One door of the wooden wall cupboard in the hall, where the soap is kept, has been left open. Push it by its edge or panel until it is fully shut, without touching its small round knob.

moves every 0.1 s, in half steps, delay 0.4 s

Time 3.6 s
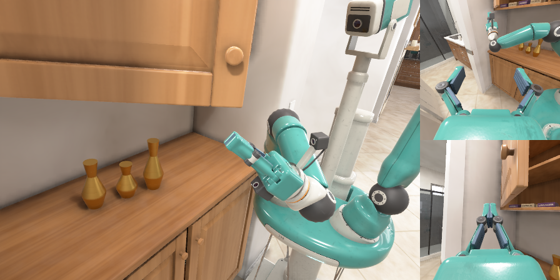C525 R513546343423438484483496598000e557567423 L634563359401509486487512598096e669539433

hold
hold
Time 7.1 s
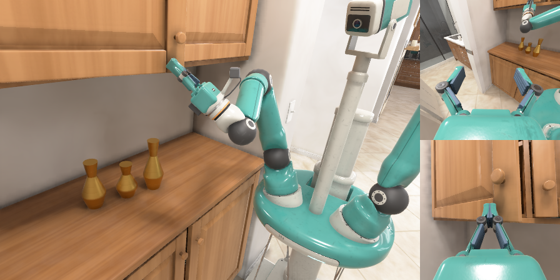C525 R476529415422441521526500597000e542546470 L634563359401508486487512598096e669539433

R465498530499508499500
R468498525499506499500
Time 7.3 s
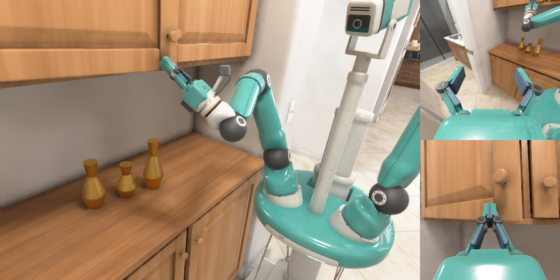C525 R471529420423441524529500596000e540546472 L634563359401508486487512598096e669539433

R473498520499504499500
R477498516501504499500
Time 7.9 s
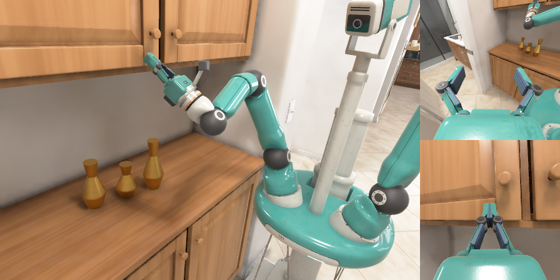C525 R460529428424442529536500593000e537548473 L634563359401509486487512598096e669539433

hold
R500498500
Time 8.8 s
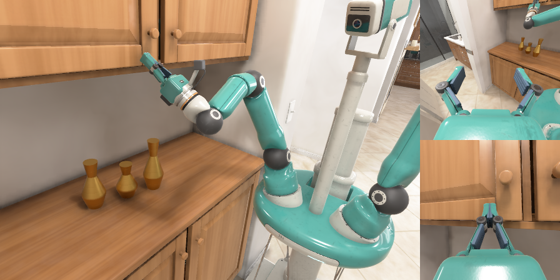C525 R461530427424443530537500593000e537548472 L634563359401509486487512598096e669539433

R528540424499500501540
R519538433500500500540
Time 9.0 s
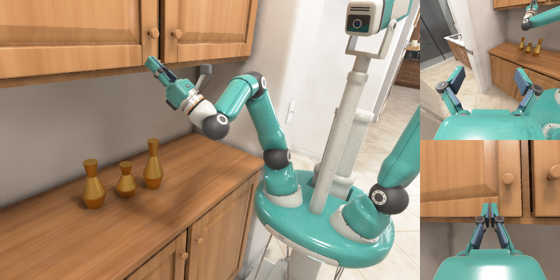C525 R466532421424443530537500593013e538549468 L634563359401509486487512598096e669539433

R511528451500500500540
R507518466500500500527
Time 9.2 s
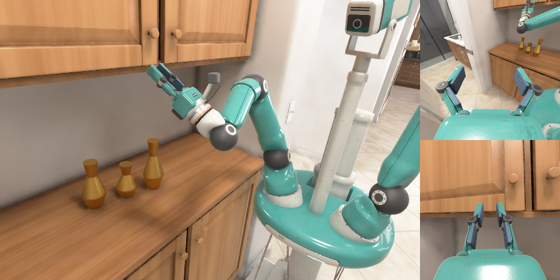C525 R470537412424443531537500593041e537551460 L634563359401509486487512598096e669539433

R502508484
R500502494
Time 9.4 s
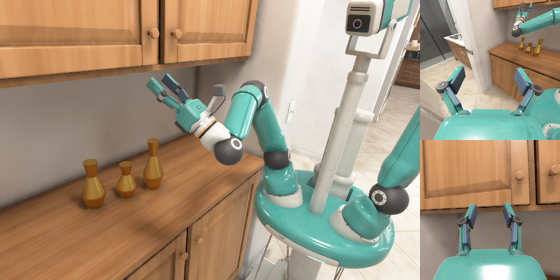C525 R472541404424443531537500593069e537554453 L634563359401509486487512598096e669539433

hold
hold
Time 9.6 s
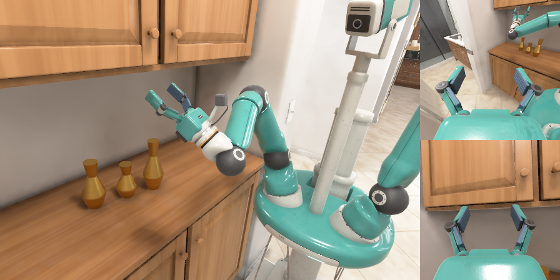C525 R473544400424443531537500593096e537557449 L634563359401509486487512598096e669539433

hold
hold
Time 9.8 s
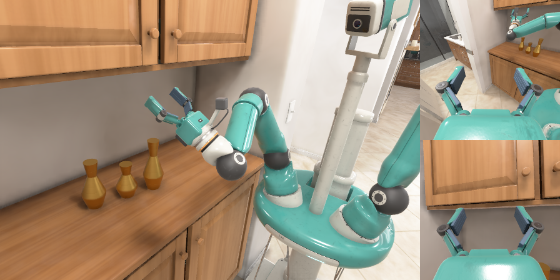C525 R473544399424443531537500593096e537557448 L634563359401509486487512598096e669539433

hold
hold
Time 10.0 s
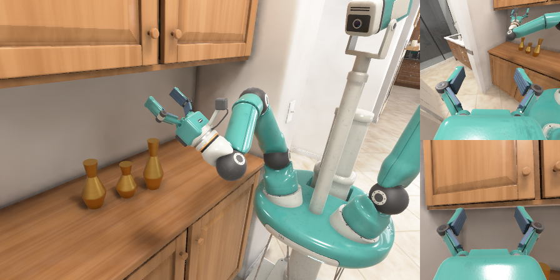C525 R473544399424443531537500593096e537557448 L634563359401509486487512598096e669539433

hold
hold
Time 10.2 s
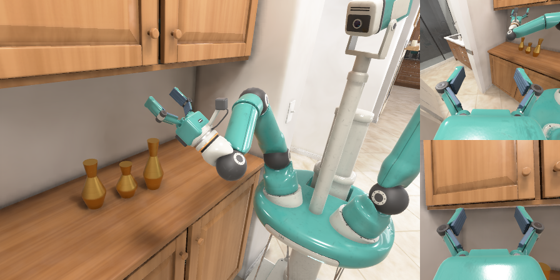C525 R473544399424443531537500593096e537557448 L634563359401509486487512598096e669539433

hold
hold
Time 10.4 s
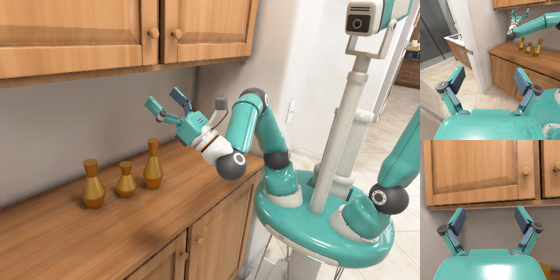C525 R473544399424443531537500593096e537557448 L634563359401509486487512598096e669539433

hold
hold
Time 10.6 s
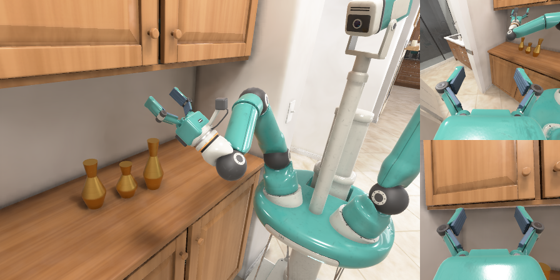C525 R473544399424443531537500593096e537557448 L634563359401509486487512598096e669539433

done
